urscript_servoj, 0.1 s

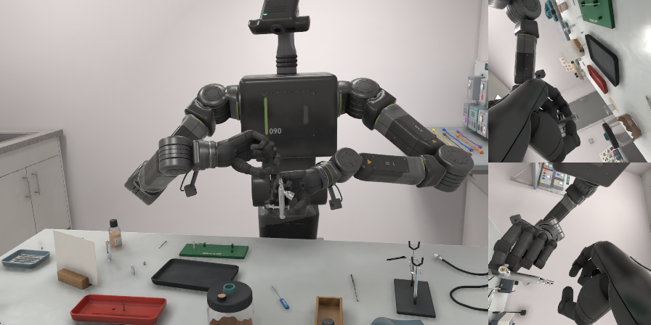R joints 46 34 -31 95 130 -74 -125, 440 -47 255, 36 88 -30, -84 45 31, 7, tips 17 31 106, 18 63 107, 6 43 74, -10 40 66, -21 39 59. L joints 51 37 -72 122 20 -30 -40, 445 -45 150, 90 -33 -29, 35 94 1, 0, tips 18 -35 106, 19 -55 108, 7 -45 62, -11 -43 55, -23 -42 51. Torso joints 370. Base. Camera 1377 -71 502, -97 -5 -24, -4 100 -4
servoj([0.7942, 0.5870, -0.5385, 1.6564, 2.2659, -1.2880, -2.1841]) # right
rq_move(235) # right
set_thumb([0.017, 0.031, 0.106]) # right
set_index([0.018, 0.063, 0.107]) # right
set_middle([0.006, 0.043, 0.074]) # right
set_ring([-0.010, 0.040, 0.066]) # right
set_little([-0.021, 0.039, 0.059]) # right
servoj([0.8860, 0.6464, -1.2521, 2.1266, 0.3576, -0.5157, -0.6965]) # left
rq_move(255) # left
set_thumb([0.018, -0.035, 0.106]) # left
set_index([0.019, -0.055, 0.108]) # left
set_middle([0.007, -0.045, 0.062]) # left
set_ring([-0.011, -0.043, 0.055]) # left
set_little([-0.023, -0.042, 0.051]) # left
set_torso([0.370])
set_base([0.000, 0.000, 0.0000])

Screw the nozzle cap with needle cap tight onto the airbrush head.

servoj([0.8645, 0.6895, -0.6410, 1.7817, 2.1578, -1.0899, -1.7858]) # right
set_thumb([0.017, 0.030, 0.106]) # right
set_little([-0.021, 0.039, 0.060]) # right
servoj([0.8878, 0.6464, -1.2524, 2.1256, 0.3597, -0.5158, -0.6964]) # left
set_thumb([0.021, -0.055, 0.095]) # left
set_index([0.024, -0.034, 0.091]) # left
set_little([-0.022, -0.042, 0.050]) # left
set_base([0.000, 0.000, 0.0001])
